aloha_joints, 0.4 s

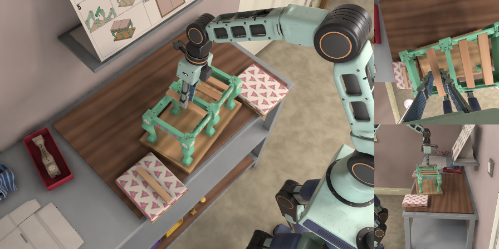R joints 7 31 9 91 4 55 -1, 575 39 1001, 5 15 -99, 0 -99 -15, 22. Torso joints 368. Base. Camera 204 609 1966, 28 -44 -85, -82 -57 2
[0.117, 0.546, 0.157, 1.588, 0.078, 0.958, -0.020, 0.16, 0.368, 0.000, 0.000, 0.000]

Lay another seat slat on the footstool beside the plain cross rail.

[0.114, 0.550, 0.155, 1.592, 0.075, 0.948, -0.016, 0.00, 0.368, 0.000, 0.000, 0.000]
